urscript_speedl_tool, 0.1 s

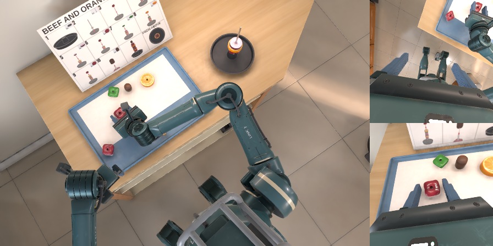R -238 1272 336, -51 67 53, 72 0 70, 53. L -218 987 45, 0 100 0, 69 0 73, 110. Base. Camera 2153, 0 97 23, 100 0 0

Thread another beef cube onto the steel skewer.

speedl(in_tool([-0.039, 0.002, 0.028, 0.00, 0.00, 0.00]), a=5) # right
rq_move(132) # right
speedl(in_tool([0.000, 0.000, 0.000, 0.00, 0.00, 0.00]), a=5) # left
rq_move(0) # left
set_base([0.000, 0.000, 0.00])
